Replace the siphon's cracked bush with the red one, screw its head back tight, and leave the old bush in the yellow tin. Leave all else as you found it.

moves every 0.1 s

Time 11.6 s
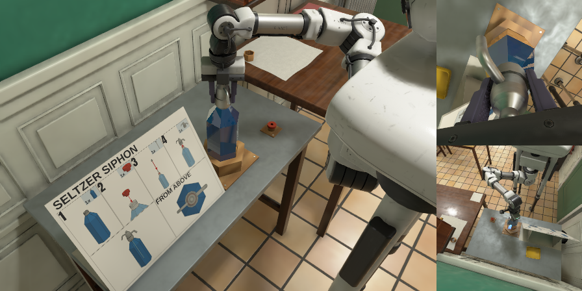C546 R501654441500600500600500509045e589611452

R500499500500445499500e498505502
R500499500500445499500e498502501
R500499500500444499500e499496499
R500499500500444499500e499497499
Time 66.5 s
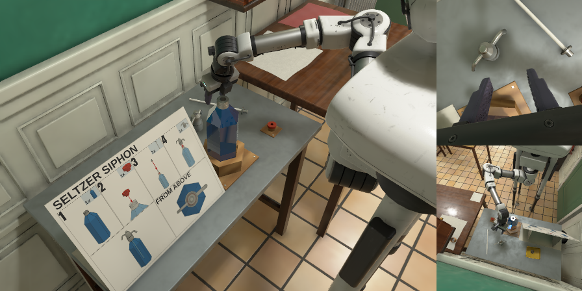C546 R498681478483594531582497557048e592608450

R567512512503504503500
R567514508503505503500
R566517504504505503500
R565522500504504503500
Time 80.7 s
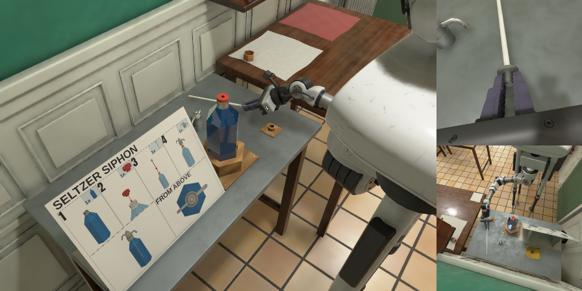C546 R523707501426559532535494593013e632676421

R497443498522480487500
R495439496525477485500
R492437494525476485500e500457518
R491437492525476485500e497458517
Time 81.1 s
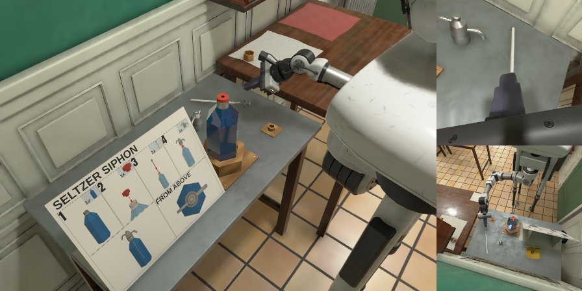C546 R521682500429564530502459591000e633658428

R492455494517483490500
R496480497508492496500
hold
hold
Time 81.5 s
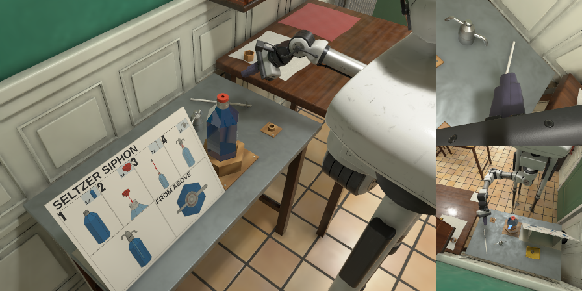C546 R519671498430565530484445582000e633651431

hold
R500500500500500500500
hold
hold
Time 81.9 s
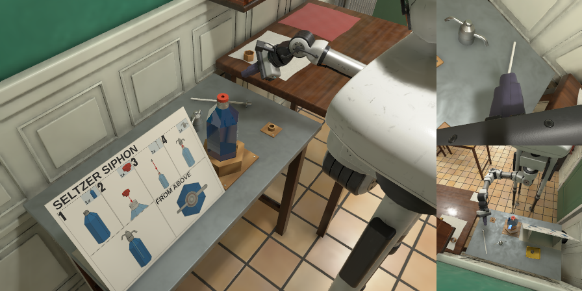C546 R519671498430565530484445582000e633651431

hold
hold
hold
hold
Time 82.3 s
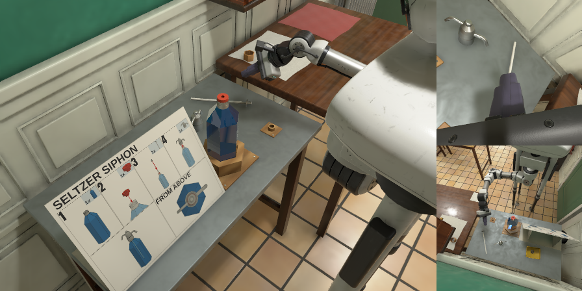C546 R519671498430565530484445582000e633651431

R503508503496502502540
R506518507492504504540
R510531512487507507540
R513540516483510509540
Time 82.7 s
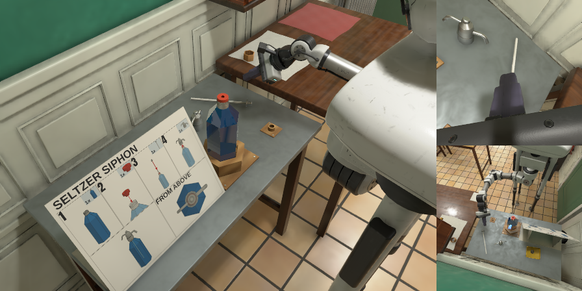C546 R521677500428564527491453588000e632656430

R516546519479511510540
R516548519478511510533
R515547519479511509500
R514543517480510508500
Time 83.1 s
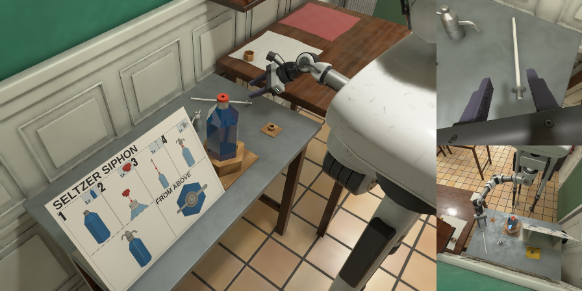C546 R528696508423561520510482598048e630669427

R512534513484507506500
R509524509489505504500
R504512505494503502500
hold
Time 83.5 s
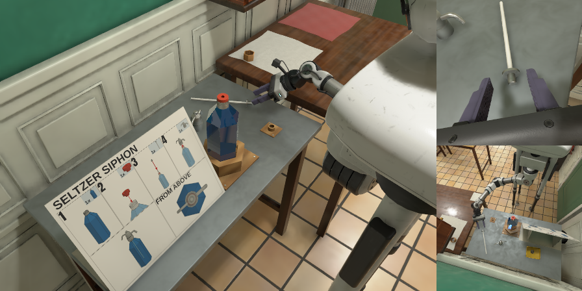C546 R531707512420558515519500598048e626675427

hold
hold
R500502500501500500486
R499504501
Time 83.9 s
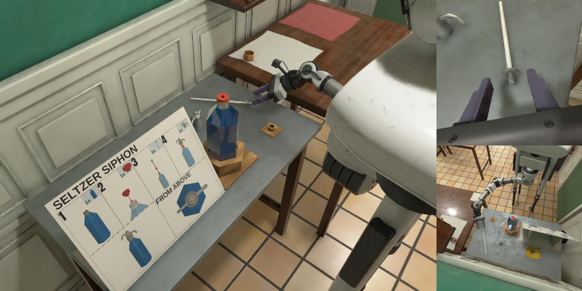C546 R531708512420558515519500598048e626675427

R496509501
R494512501
R493515501500501500500
R494514501
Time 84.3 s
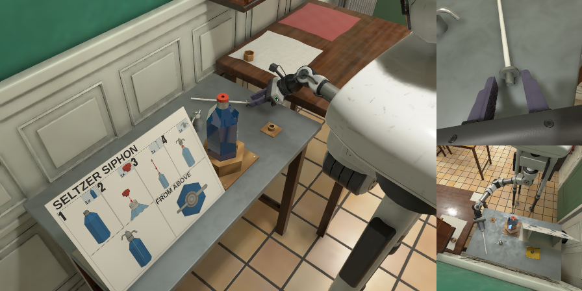C546 R529713513420558516520500598034e624677428

R495510501
R497507500
hold
hold
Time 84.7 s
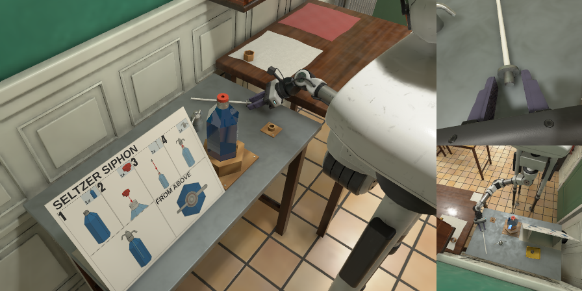C546 R528715513420558516520500598034e623679428

hold
R500500501500500499466
hold
R500500500
hold
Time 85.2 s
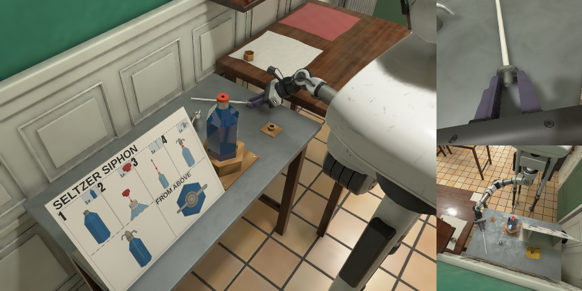C546 R528715513421559516520500598015e623678428

hold
hold
R500498500
R500489500
R499477499
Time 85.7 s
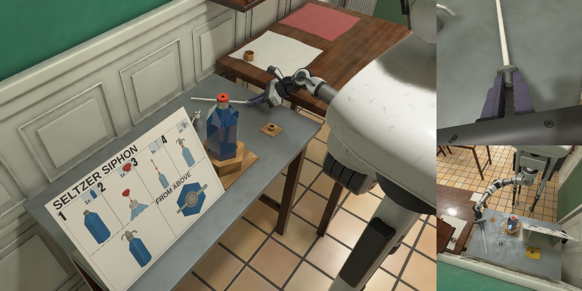C546 R528714513421559516520500598012e624678428

R495462496
R490450492
R487442488500500501500
R485439485
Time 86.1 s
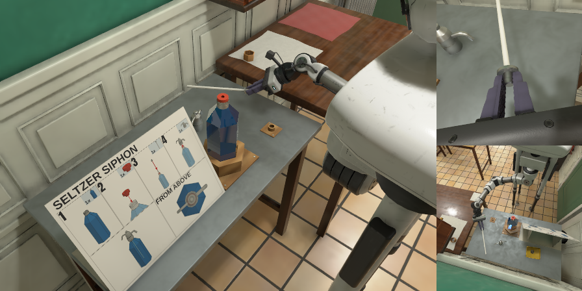C546 R524695510421559516520499598012e627668431

R483439483
R483440482502498499500
R484443481513490495500
R484444481525482491500
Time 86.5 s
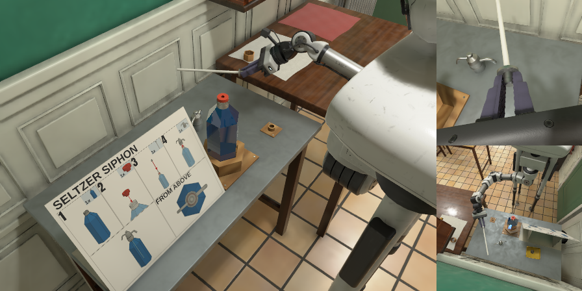C546 R518670503422560517515492599012e629654434

R484444479532475489500
R485442477535472487500
R485442476535470486500
R485442475535470486500
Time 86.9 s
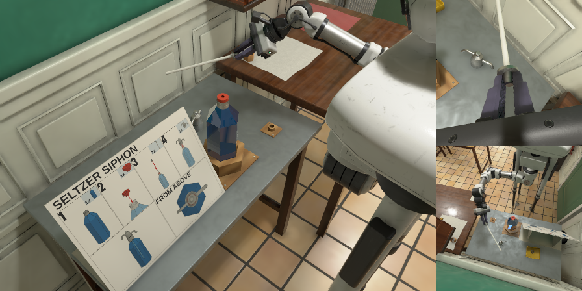C546 R512647494427566518474449582012e626639438

R485442473534469486500
R487443471533468486500
R487443470532467485500
R487445469531467485500
